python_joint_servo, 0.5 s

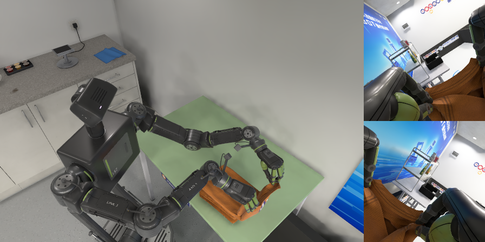R joints 85 -1 -89 70 20 -77 92, 660 82 1051, 48 3 -88, 87 -18 47, 0, tips 16 38 124, 21 50 126, 4 48 124, -13 47 122, -27 49 109. L joints 56 16 -3 63 54 -66 -32, 711 217 1050, 35 -34 -87, -77 43 -47, 0, tips 16 -41 124, 21 -52 126, 3 -51 124, -13 -47 122, -28 -49 109. Torso joints 446. Base. Camera 658 -483 1986, -34 65 -68, 91 42 -4
right.servo_j([1.482, -0.023, -1.545, 1.217, 0.346, -1.352, 1.601])
right.gripper.move(0.000)
right.move_thumb(0.016, 0.038, 0.124)
right.move_index(0.021, 0.050, 0.126)
right.move_middle(0.004, 0.048, 0.124)
right.move_ring(-0.013, 0.047, 0.122)
right.move_little(-0.027, 0.049, 0.109)
left.servo_j([0.969, 0.286, -0.045, 1.101, 0.945, -1.159, -0.566])
left.gripper.move(0.000)
left.move_thumb(0.016, -0.041, 0.124)
left.move_index(0.021, -0.052, 0.126)
left.move_middle(0.003, -0.051, 0.124)
left.move_ring(-0.013, -0.047, 0.122)
left.move_little(-0.028, -0.049, 0.109)
torso.move(0.446)
base.move(0.000, 0.000, 0.000)

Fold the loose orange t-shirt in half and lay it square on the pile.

right.servo_j([1.498, -0.038, -1.498, 1.316, 0.461, -1.479, 1.604])
right.move_thumb(0.021, 0.079, 0.101)
right.move_index(0.018, 0.024, 0.112)
right.move_middle(0.005, 0.038, 0.118)
right.move_ring(-0.013, 0.048, 0.122)
left.servo_j([0.921, 0.362, -0.045, 1.271, 0.943, -1.338, -0.427])
left.move_thumb(0.021, -0.080, 0.100)
left.move_index(0.019, -0.026, 0.113)
left.move_middle(0.005, -0.041, 0.119)
torso.move(0.445)
